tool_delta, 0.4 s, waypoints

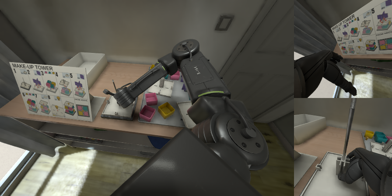R -168 451 378, -53 84 9, 27 7 96, 16, tips 7 22 103, 13 62 105, 5 38 53, -9 36 47, -18 35 43. L -485 280 115, 0 100 0, 61 0 -79, 81, tips 13 10 103, 18 -89 104, 3 -90 105, -11 -90 102, -24 -88 86. Base. Head -38 49. Camera 527, 0 75 66, 100 0 0

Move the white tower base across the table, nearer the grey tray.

R500500500500500500519t505482501i500515500m500500505r500497503l501497503 L500500500500500500500 B500500501 E500500
